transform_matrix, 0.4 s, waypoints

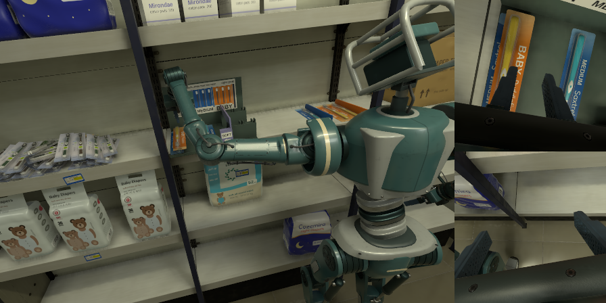R 223 -356 791, 60 23 -77, 35 -94 0, 110. L 364 653 1250, 43 5 -90, 14 -99 1, 34. Base. Camera -589 492 1595, 88 -1 -48, -6 -99 -9
right matrix: 0.718 0.349 0.603 0.223 0.266 -0.937 0.226 -0.356 0.643 -0.002 -0.765 0.791; gripper: 0.110
left matrix: 0.892 0.139 0.429 0.364 0.129 -0.990 0.052 0.653 0.433 0.009 -0.902 1.250; gripper: 0.034
base: 0.000 0.000 0.000

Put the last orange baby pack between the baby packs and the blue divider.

left matrix: 0.985 0.132 0.111 0.365 0.131 -0.991 0.012 0.691 0.112 0.003 -0.994 1.204; gripper: 0.031
